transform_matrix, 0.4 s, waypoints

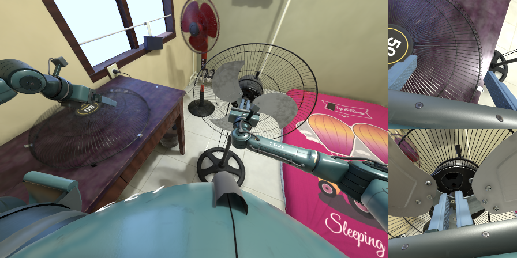R 622 -116 879, 99 -12 3, -12 -99 0, 12. L 438 458 933, 61 -2 -79, 1 -100 4, 110. Base. Head 11 49. Camera 105 15 1245, 65 13 -75, 20 -98 0
right matrix: -0.026 -0.124 0.992 0.622 0.007 -0.992 -0.124 -0.116 1.000 0.004 0.026 0.879; gripper: 0.012
left matrix: 0.791 0.008 0.612 0.438 0.028 -0.999 -0.023 0.458 0.611 0.036 -0.791 0.933; gripper: 0.110
base: 0.000 0.000 0.000
head: 0.200 0.850

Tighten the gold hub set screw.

right matrix: -0.028 -0.561 0.827 0.624 0.007 -0.828 -0.561 -0.112 1.000 -0.009 0.027 0.879; gripper: 0.027
left matrix: 0.791 0.008 0.612 0.439 0.028 -0.999 -0.024 0.458 0.611 0.036 -0.791 0.932
head: 0.201 0.847
